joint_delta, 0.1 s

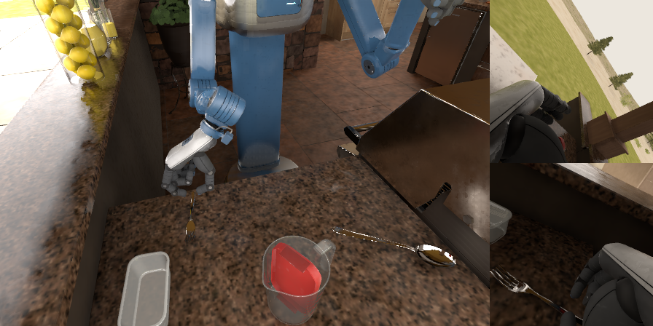R joints 16 11 -2 99 -28 -107 91, 693 -449 943, 19 -2 -98, -14 -99 -1, 13, tips 24 43 155, 25 91 157, 9 62 106, -14 57 94, -30 56 84. L joints 24 21 -3 132 51 -67 93, 686 101 1429, 23 -97 -4, -95 -24 19, 136, tips 21 15 175, 30 -148 177, 6 -149 178, -18 -150 173, -40 -147 146. Torso joints 577. Camera 1276 -420 1510, -76 17 -63, 26 97 -4

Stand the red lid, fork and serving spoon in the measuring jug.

R495497503476496523515500t500500500i499499500m500500500r499500500l500500499 L500500500500501500500500
